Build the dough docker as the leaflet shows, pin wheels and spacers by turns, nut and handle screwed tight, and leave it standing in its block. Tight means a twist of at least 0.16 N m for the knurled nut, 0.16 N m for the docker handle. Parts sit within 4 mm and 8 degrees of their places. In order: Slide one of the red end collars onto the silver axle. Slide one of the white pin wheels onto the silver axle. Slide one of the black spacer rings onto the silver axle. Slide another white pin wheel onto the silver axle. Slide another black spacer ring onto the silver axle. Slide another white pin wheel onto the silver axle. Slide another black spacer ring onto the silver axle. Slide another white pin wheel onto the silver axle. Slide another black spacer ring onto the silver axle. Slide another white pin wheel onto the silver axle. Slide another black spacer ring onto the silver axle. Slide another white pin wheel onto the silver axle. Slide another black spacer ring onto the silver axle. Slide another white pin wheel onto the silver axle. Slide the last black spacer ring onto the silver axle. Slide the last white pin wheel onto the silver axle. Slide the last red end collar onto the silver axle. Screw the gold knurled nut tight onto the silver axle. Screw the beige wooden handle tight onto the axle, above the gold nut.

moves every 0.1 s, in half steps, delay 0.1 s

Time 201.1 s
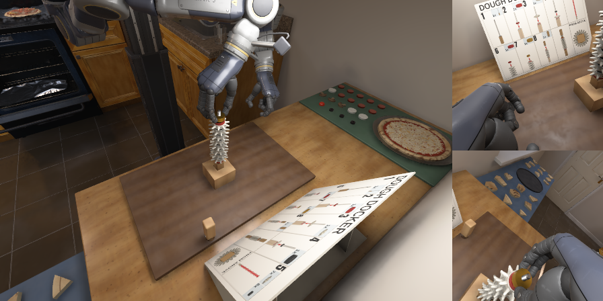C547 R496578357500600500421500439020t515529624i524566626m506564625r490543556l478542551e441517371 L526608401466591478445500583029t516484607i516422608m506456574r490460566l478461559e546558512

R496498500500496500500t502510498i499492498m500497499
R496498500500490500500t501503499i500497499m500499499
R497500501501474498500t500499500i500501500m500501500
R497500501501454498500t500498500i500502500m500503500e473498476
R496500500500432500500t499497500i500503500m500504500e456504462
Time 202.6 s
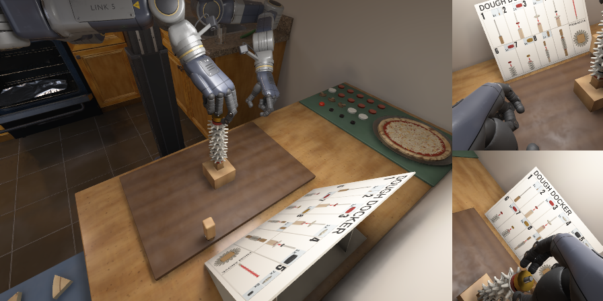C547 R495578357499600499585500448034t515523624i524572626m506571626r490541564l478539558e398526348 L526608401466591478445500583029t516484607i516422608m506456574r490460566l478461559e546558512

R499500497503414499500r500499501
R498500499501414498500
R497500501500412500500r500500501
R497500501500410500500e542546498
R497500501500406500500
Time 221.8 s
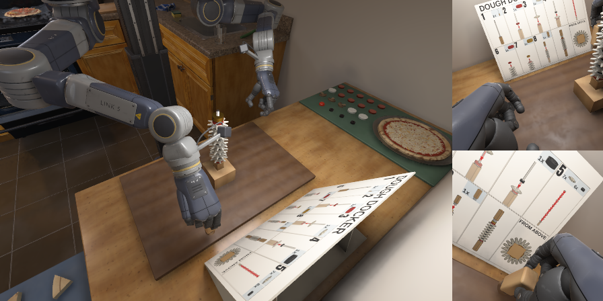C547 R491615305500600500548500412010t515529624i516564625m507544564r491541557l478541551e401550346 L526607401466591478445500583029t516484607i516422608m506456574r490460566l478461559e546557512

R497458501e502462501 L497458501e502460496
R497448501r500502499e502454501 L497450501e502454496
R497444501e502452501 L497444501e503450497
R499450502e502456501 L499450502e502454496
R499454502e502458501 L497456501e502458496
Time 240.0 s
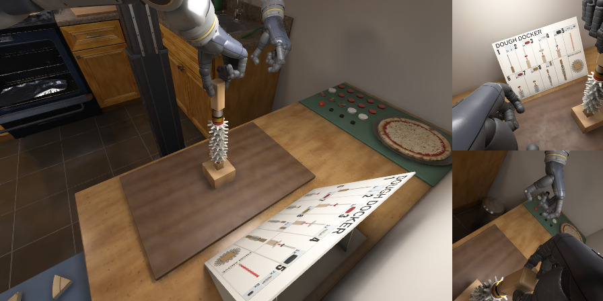C547 R496559356499600500572501570016t516525624i515568626m506544574r490540566l479539560e405516347 L526569401466591478445500583029t516484607i516422608m506456574r490460566l478461559e546519512

R496498500501590498500t499504500i500495500
R497496501499584497500t500503499i500496499e458456495
R499498502500580500500t502510498i502490497m500500498r500501498l500501498
R499498502500578500500t503516495i503484494m500500497r500500497l500500497e498460499
R499498502501576498500t503518495i502483495m500500497l501500497
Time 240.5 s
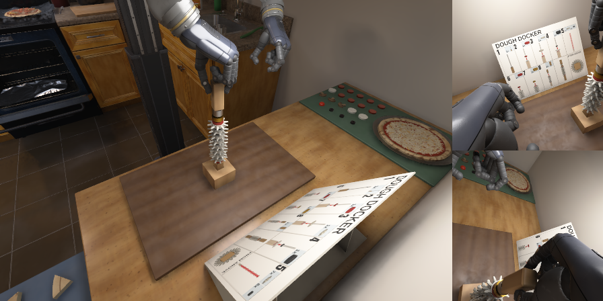C547 R495559356499600500600501496013t514526624i516565625m506544573r490540565l479539559e392507345 L526569401466591478445500583029t516484607i516422608m506456574r490460566l478461559e546519512

R499498502501578498500t503518495m500500497r500500497l501500497
R497498501500582500500i502484495m500500497r500500497
R497498501500588500500m500500497l500500498e564474508
R497498501500596500500t502517495m500500497r500500497l500500498
R497498501499602502500
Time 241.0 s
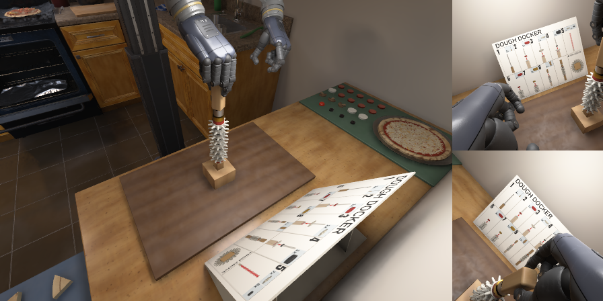C547 R495560356500600501568500427011t515527624i516564625m507544568r490540561l479539555e401500346 L526569401466591478445500583029t516484607i516422608m506456574r490460566l478461559e546519512

R497498501499602502500m500500497r500501497l500501498e601498528
R497498501500602500500
R497498503499602502500m500500497l500501498e592506539
R494498504501602503500m500501498r500501499e588476548
R495498502501602503500e581454556
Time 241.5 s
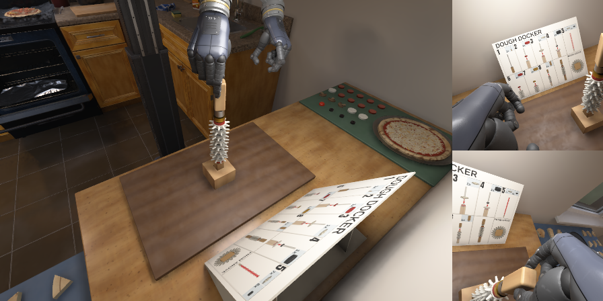C547 R495560356501600500488500401011t515528624i516564625m507544565r490541558l479540552e426500353 L526569401466591478445500583029t516484607i516422608m506456574r490460566l478461559e546519512

R495498502501594503500e567456557
R497496503500576500500m500500499r499501499l500501499e550470547
R497496501500550500500
R496496500500522500500e514500513
hold
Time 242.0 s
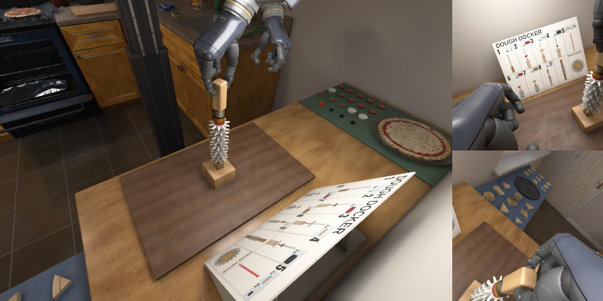C547 R495560356500600500421500438012t515528624i516564625m507545563r490542556l478542551e441492365 L526569401466591478445500583029t516484607i516422608m506456574r490460566l478461559e546519512

hold
hold
hold
hold
R497494503
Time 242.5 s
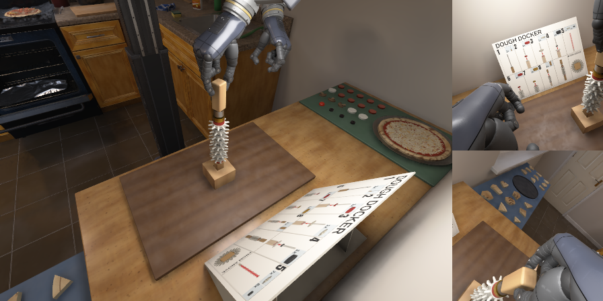C547 R495559356500600500421500439012t516528624i516564625m507545563r490542556l478542551e442491366 L526569401466591478445500583029t516484607i516422608m506456574r490460566l478461559e546519512

hold
hold
hold
R496496500501496498500t501510498i501491498
R496496500501490498500t500501500i500499500
R496496500500474500500t500499500i500501500
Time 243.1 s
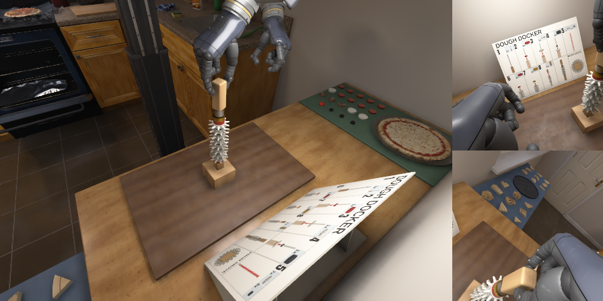C547 R495559356500600500422500438012t516527624i516564626m507545563r490542556l478542551e441491366 L526569401466591478445500583029t516484607i516422608m506456574r490460566l478461559e546519512

R496496500500456500500t500497500i500502500
R497498501500430500500t500496500i500503500e464468483
R498500499500410500500t500493500i500508500m500499502r500499502l500499501
R496498500500404500500m500499506r500500504l500499504e436464471
R497498501501402498500m500499509r500499503l501498506
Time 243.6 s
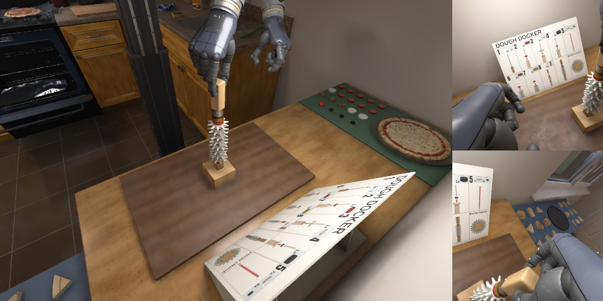C547 R495559356500600500464500407019t516523624i515569626m507544563r490542556l478541551e433485361 L526569401466591478445500583029t516484607i516422608m506456574r490460566l478461559e546519512

R497500501501402498500m500499507r500499506l500500504e420480468
R497500501500402500500t499500500m500500505l500500503e411508460
R497498501500402500500m499500503r500499504l500500502
R497498501501404498500r500500502
R497498501501412498500r500500502l501500501e424522479
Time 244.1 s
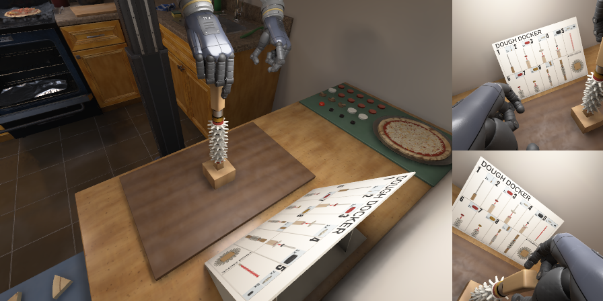C547 R495559356499600500547500412024t515519624i515574626m507543572r490540563l478540557e410482351 L526569401466591478445500583029t516484607i516422608m506456574r490460566l478461559e546519512

R497500501503420499500l501500501
R498500499503424499500e451528488
R498498499501430498500
R500498500501432498500l500499501
R500500500501430498500e485594485
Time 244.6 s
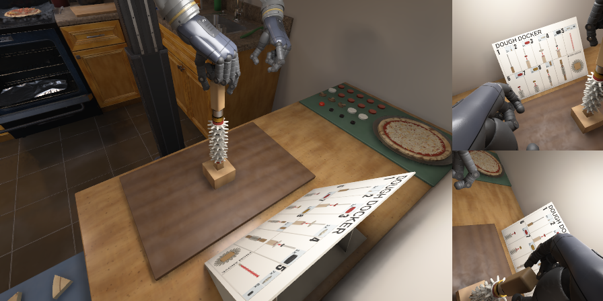C547 R495559356499600500598501479024t515519624i516574626m506543574r490540566l479540559e394489347 L526569401466591478445500583029t516484607i516422608m506456574r490460566l478461559e546519512

R497498501500424500500e504626491
R496500500500420500500e530622500
R497502501500412500500
R497502503500406500500
R498500504500418500500
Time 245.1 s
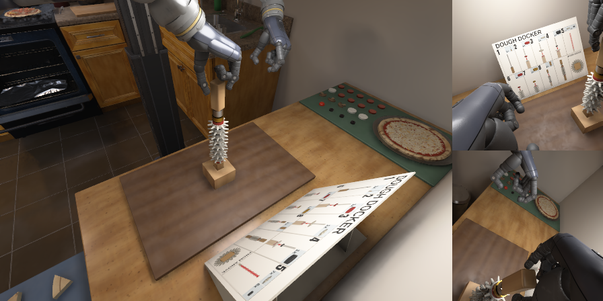C547 R495559356500600500586500551024t515519624i516574626m506543574r490540566l478539559e398516346 L526569401466591478445500583029t516484607i516422608m506456574r490460566l478461559e546519512

R498498504500440500500
R497498503498468499500
R496498500498490499500
R496498500
hold
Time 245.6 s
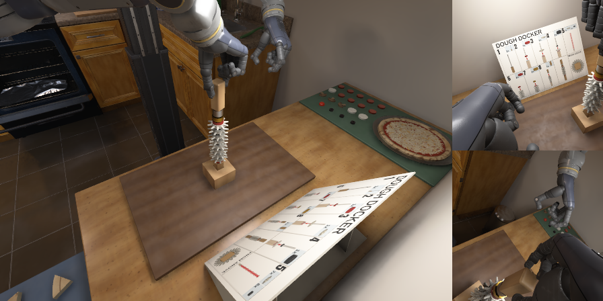C547 R495559357500600500554500584024t515519624i516574626m506543574r490540566l478539559e410517348 L526569401466591478445500583029t516484607i516422608m506456574r490460566l478461559e546519512

hold
hold
R497500501
R498502499
hold
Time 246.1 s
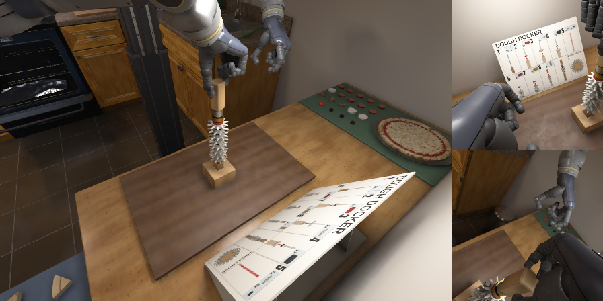C547 R495559357500600500554500584024t515519624i516574626m506543574r490540566l478539559e410517348 L526569401466591478445500583029t516484607i516422608m506456574r490460566l478461559e546519512

R496500500
hold
hold
R497498501500502500500t500505500i499494500
R497498503500506500500
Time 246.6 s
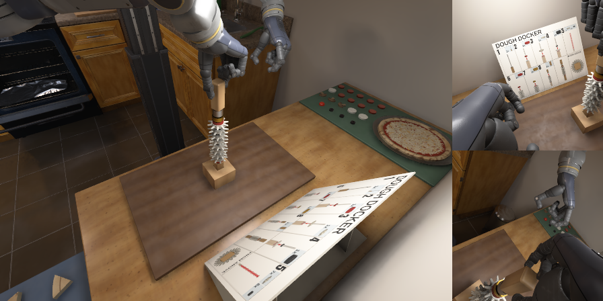C547 R495559356500600500554500584024t515519624i516574626m506543574r490540566l478539559e410518348 L526569401466591478445500583029t516484607i516422608m506456574r490460566l478461559e546519512

R497500503500520500500t500505500i499493500e483494495
R497500501500538500500t500504500i500493500
R496498498500566500500t500504500i500493500m500501501
R496498500500588500500t500504500i501492500
R496498500500590500500t500501500i500496499e442476493
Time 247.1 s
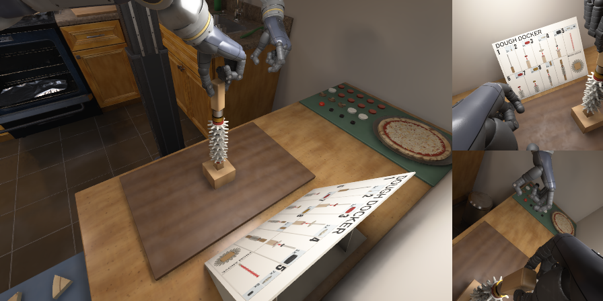C547 R495559356499600500583501556013t514526625i515565626m506543574r490540566l478539559e402517346 L526569401466591478445500583029t516484607i516422608m506456574r490460566l478461559e546519512

R497498501500584500500t502508498i502491497m500500499r500500499l501500499
R499500502498580499500t502515496i502485495m500500497r500500497l501500497e476448496
R499500502499578497500t503519495i503483494e493462497
R497498501501578498500m500500497r500500497
R497498501502582501500t503519495i503482494m500500497r500500497l501501498
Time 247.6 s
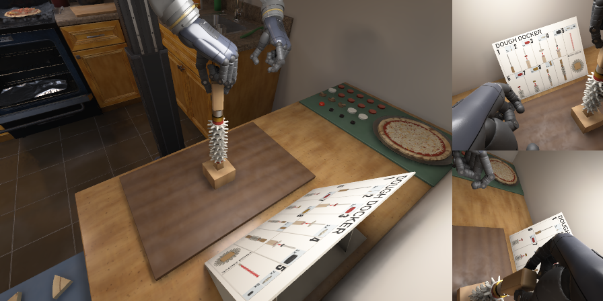C547 R495560356500600500598500481012t514526624i516563626m506544572r490540563l479539557e392508345 L526569401466591478445500583029t516484607i516422608m506456574r490460566l478461559e546519512

R497498501500584500500m500500497l501501498
R499498502500588500500m500500497r500500497l500501498
R497498501500596500500e588486513
R497498501500602500500m500500497r500501497l500500498e597484522
R497500501499602502500
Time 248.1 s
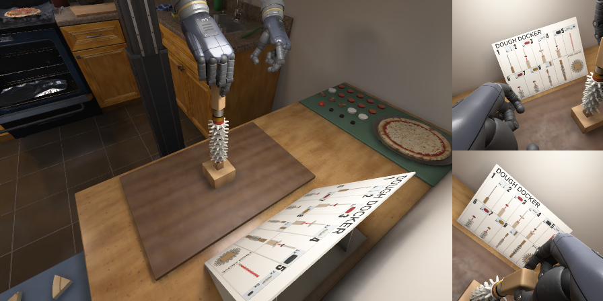C547 R495559356500600501551501414012t514527624i516563626m506544568r490540560l479540554e406502346 L526568401466591478445500583029t516484607i516422608m506456574r490460566l478461559e546519512

R497498501499602502500t504519495m500500497r500501498l500501498
R497500503499602502500e595490543
R494500504501602503500m500500497r500501499l500501499e587456550
R495500502501602503500e579450555
R497498503502592501500e566458554
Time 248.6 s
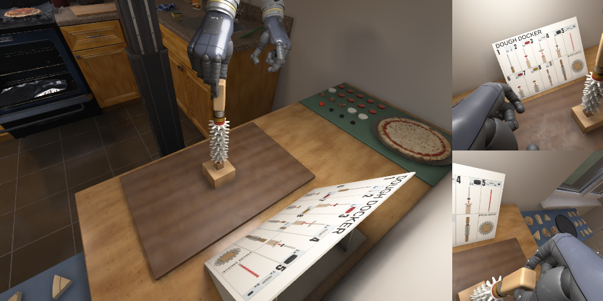C547 R495560356500600500467500406012t515527624i516563626m506544564r490541557l478541552e431498356 L526569401466591478445500583029t516484607i516422608m506456574r490460566l478461559e546519512

R497498503500574500500t504518495m500501499r499501499l500501499e550468547
R497498501500548500500e532480533
R496498500502520501500
hold
hold
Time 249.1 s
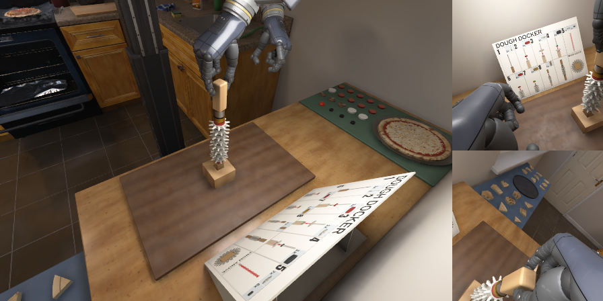C547 R495560356500600500421500439012t516527625i516563626m506545562r490542556l478542551e442490366 L526569401466591478445500583029t516484607i516422608m506456574r490460566l478461559e546519512

hold
hold
hold
R497496503
hold
hold
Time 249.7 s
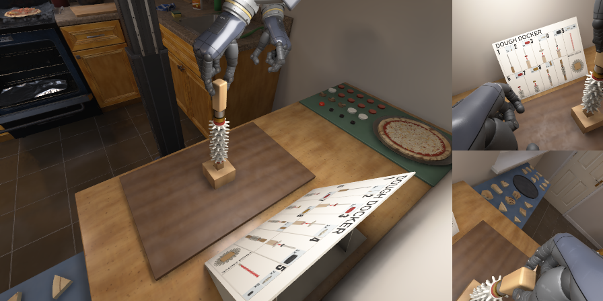C547 R495559356500600500421500439012t517527625i516563626m506545562r490542556l478542551e442491366 L526569401466591478445500583029t516484607i516422608m506456574r490460566l478461559e546519512

R496498500498498499500t501514496i501486496r500501500
R497498501500490500500t500505499i500495499
R497496501500474500500t500499500i500501500r500499500
R496498500501454498500t500497500i501502500r500499500
R496498500501430498500t500496500i501503500e463468480
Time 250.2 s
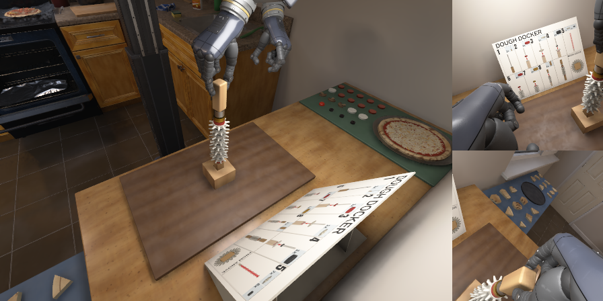C547 R495559356500600500428500431013t517526625i516564626m506545562r490543556l478542551e441489365 L526569401466591478445500583029t516484607i516422608m506456574r490460566l478461559e546519512

R497498501500412500500t500496500i500504500
R497498501500404500500t499493500i499509500m500499505r500500503l501498503e438466472
R497500501501402498500t499496500i499508499m500498507r500499503l501497505
R497500501501402498500t498498500m500499508r500499507l500499503
R497498501500402500500m500500506l500499505e411508460
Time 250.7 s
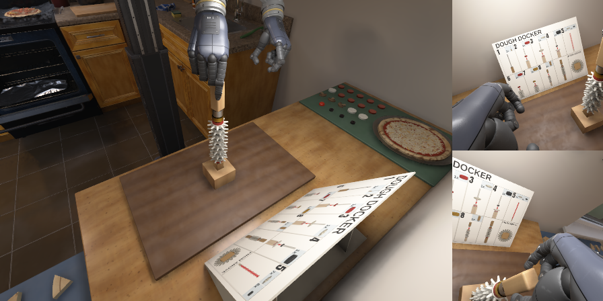C547 R495559356500600500501500400024t516519625i516573626m506544566r490541558l478540553e425481358 L526569401466591478445500583029t516484607i516422608m506456574r490460566l478461559e546519512

R497498501500400500500m500500505
R497500501501402498500r500500502l501499504e410516471
R498498499501412498500m500500502r500500502
R497498501503420499500r500500502e439522485
R498500499503426499500
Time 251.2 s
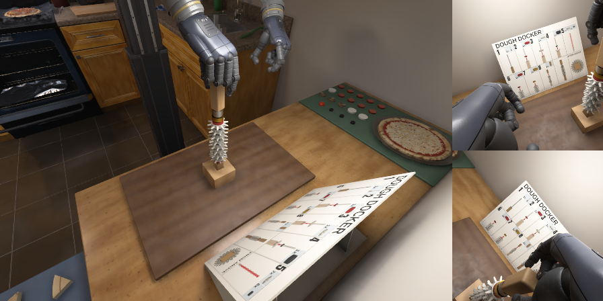C547 R495559356499600500585501447025t515519625i515575625m506543574r490541565l479539559e402484349 L526569401466591478445500583029t516484607i516422608m506456574r490460566l478461559e546519512

R498498499501432498500
R498498499501434498500
R500498500501432498500e485592485
R497500501500426500500e502626490 Le502500496
R496502500500420500500e524622499
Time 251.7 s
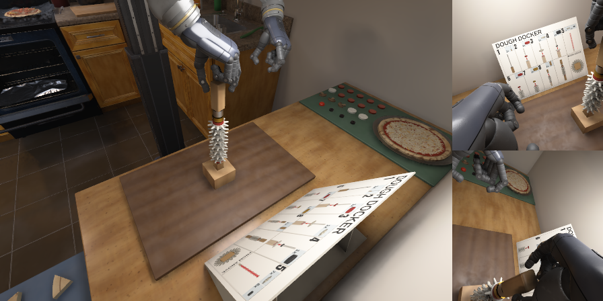C547 R496559356500600500599500511025t515519625i515575625m506543574r490541566l479539559e392499345 L526569401466591478445500583029t516484607i516422608m506456574r490460566l478461559e546519512

R496502500500412500500
R497500503500406500500
R498498506498418499500
R500498504498438499500e563494510
R499498502500464500500
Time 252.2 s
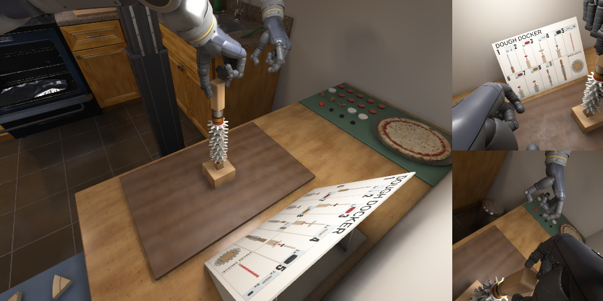C547 R495559357500600500562500578025t515519625i515575625m506543574r490541566l479539559e405517347 L526569401466591478445500583029t516484607i516422608m506456574r490460566l478461559e546519512

R496498500
hold
hold
hold
hold
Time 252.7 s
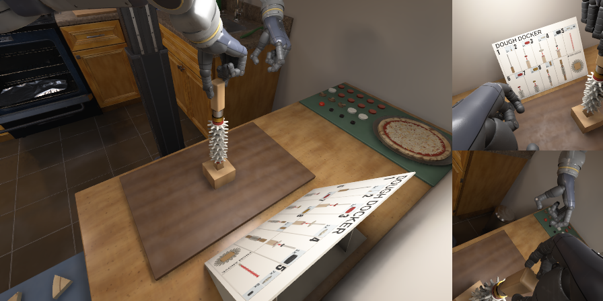C547 R495559357500600501554499584025t515519625i515575625m506543574r490541566l479539559e410516348 L526569401466591478445500583029t516484607i516422608m506456574r490460566l478461559e546519512

hold
R498500499
hold
R497500501
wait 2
R497498501498502499500t500506500i500496500
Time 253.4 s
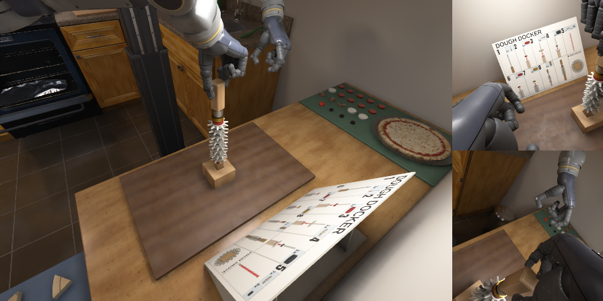C547 R495559356500600500554500584025t515519625i515575625m506543574r490541566l479539559e410516348 L526569401466591478445500583029t516484607i516422608m506456574r490460566l478461559e546519512

R497498501498506499500
R497498501500520500500i500496500
R495500502500538500500t500505500i499496500
R496500500500564500500t500505500i499496500e441494490
R496498500500588500500t500505500i500496500
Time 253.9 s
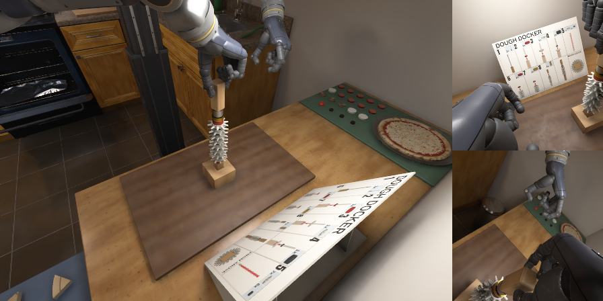C547 R495560356500600500571501570016t515526625i515570625m506543574r490541566l479539559e405517347 L526569401466591478445500583029t516484607i516422608m506456574r490460566l478461559e546519512

R496498500500590500500t500505500i500495500
R497498501501584498500t501503499i501497499e458458495
R499498502501580498500t502509497i501491498m500500498r500500499l500500499
R499500502500578500500t503516495i502485496m500500497r500500497l501500497e498464499
R499498502500576500500t503518494i502484495m500500497
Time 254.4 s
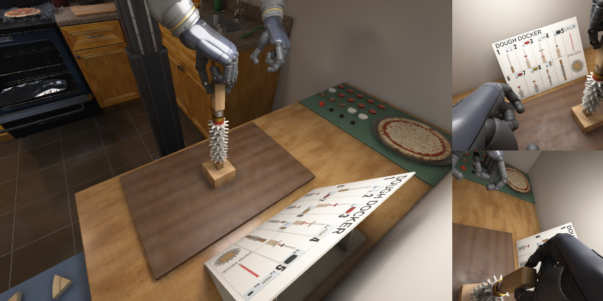C547 R495560356499600500600501496012t515529624i516568625m506543573r490541565l479539559e392507345 L526569401466591478445500583029t516484607i516422608m506456574r490460566l478461559e546519512

R499498502500578500500t502517495i502484495m500500497r500500497
R497498501500582500500m500500497r500500497l501500497
R497498501500588500500m500500497e562476507
R497498501500596500500m500500497r500500497
R498498499500602500500m500500497r500501497l500500498e595490521
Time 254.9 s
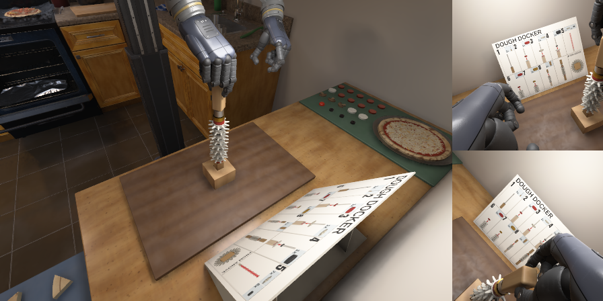C547 R495560356500600501568501427010t515530624i515567625m506544568r490540560l479539554e401500346 L526569401466591478445500583029t516484607i516422608m506456574r490460566l478461559e546519512

R500498500500602500500
R497498501499602502500t502517495m500500497r500501498l500501498
R495498502499602502500e596504541
R494500504501602503500m500501498r500501498e588474548
R495500502501602503500e581454556
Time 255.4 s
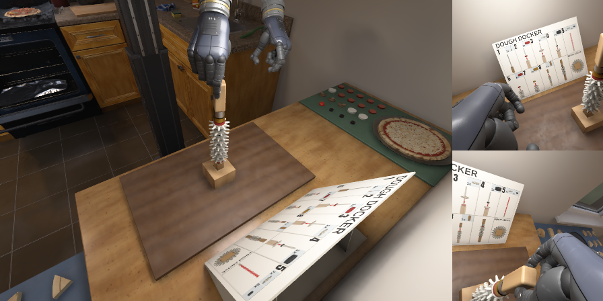C547 R495560356501600500478500402010t515530624i515567625m506544564r490541557l479540552e426500353 L526569401466591478445500583029t516484607i516422608m506456574r490460566l478461559e546519512

R495498502499594502500m500501499l500501499e568458555
R497498503500576500500e551468548
R496496500500550500500
R496496500500522500500
hold
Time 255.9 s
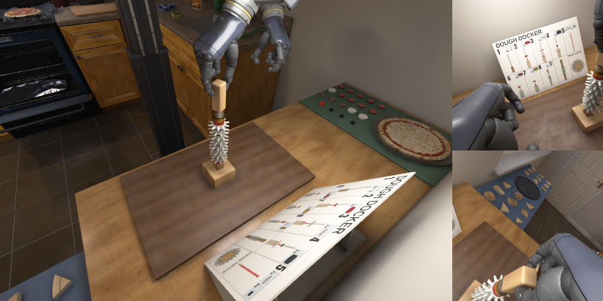C547 R495560356500600500422500437011t515530624i515567625m506545563r490542556l478541551e441491365 L526569401466591478445500583029t516484607i516422608m506456574r490460566l478461559e546519512

hold
hold
hold
hold
R497496503
R495494502
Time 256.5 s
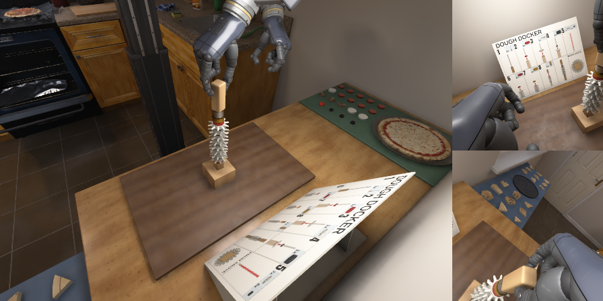C547 R495560356500600500421500439011t515530624i515567625m506545563r490542556l478541551e442492366 L526569401466591478445500583029t516484607i516422608m506456574r490460566l478461559e546519512

hold
R496496500
hold
Rt502514496i502488497r499501500l500501500
R497496501500496500500t501505499i501495499r500501500
R497496501500490500500t500499500i500501500r500499500l500499500
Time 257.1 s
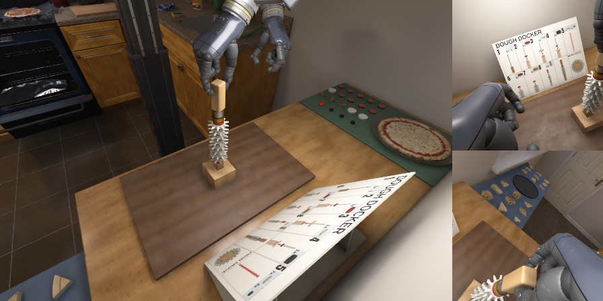C547 R495560356500600500421500438011t516530624i516567625m506545563r490543556l478541551e442492365 L526569401466591478445500583029t516484607i516422608m506456574r490460566l478461559e546519512

R496496500500476500500t500498500i500502500r500499500l500499500
R496496500501458498500t500497500i500503500e481478490
R496498500501434498500t500496500i500504500
R496500500500412500500t500492500i500505500m500499505r500499502l501500501e450466474
R497500501500402500500m500500506r500499506l501499505
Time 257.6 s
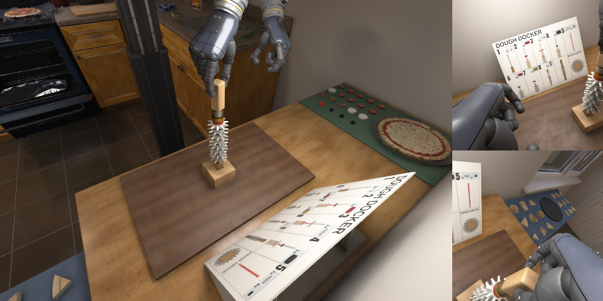C547 R495559356500600500454500411018t516525624i516571625m506545563r490542556l478541551e436487363 L526569401466591478445500583029t516484607i516422608m506456574r490460566l478461559e546519512

R497498501500402500500m500500506r500499505l501499504e430470470
R497498501500402500500m500500506
R497500501500402500500m500499505r500500502l501499503
R497500501503402499500m500499504r500500502e406520460
R497498501503402499500r500500502
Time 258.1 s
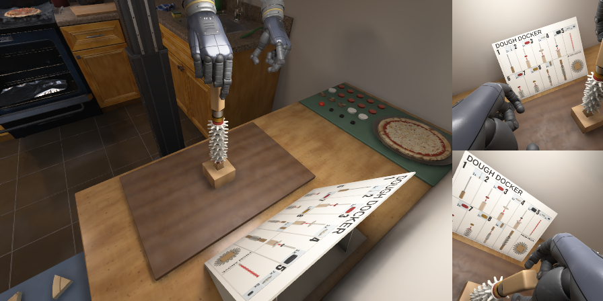C547 R495559356499600500546500411024t515520624i516574625m506544573r490540562l479539556e416481354 L526569401466591478445500583029t516484607i516422608m506456574r490460566l478461559e546519512

R498498499501410498500r500500502l500500502e419522476
R497498501501420498500r500500502
R499498502501426498500r500500502
R500498500501430498500l500500501
R498498499501432498500
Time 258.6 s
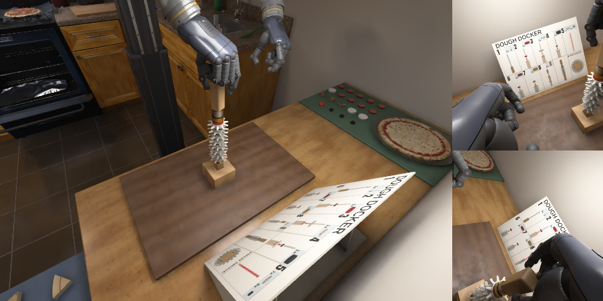C547 R495559357499600500596501472024t515519624i516574625m506543574r490540565l479539559e396488348 L526569401466591478445500583029t516484607i516422608m506456574r490460566l478461559e546519512

R498500499501430498500
R497500501500424500500e504612491 Le502500496
R497500501500420500500e529628499
R496502500500412500500
R497502503500406500500
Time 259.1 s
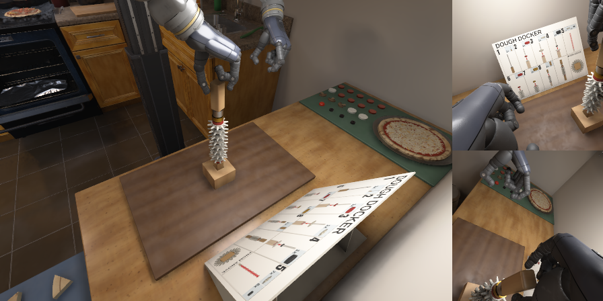C547 R495559356500600500594500534024t516519624i516574625m506543574r490540566l479539560e395513345 L526569401466591478445500583029t516484607i516422608m506456574r490460566l478461559e546519512

R498498506500418500500
R498498504498436499500
R497498501498464499500
hold
hold
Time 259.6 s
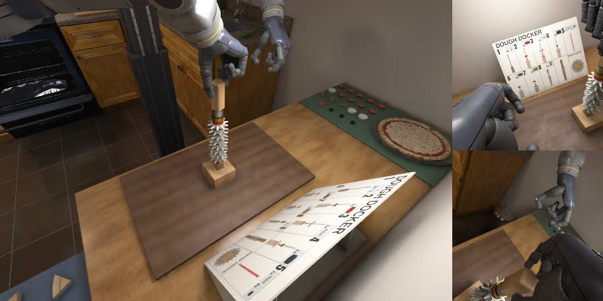C547 R495559357500600500554500584024t516519624i516574625m506543574r490540566l479539560e409518348 L526569401466591478445500583029t516484607i516422608m506456574r490460566l478461559e546519512

hold
hold
hold
hold
R497502501
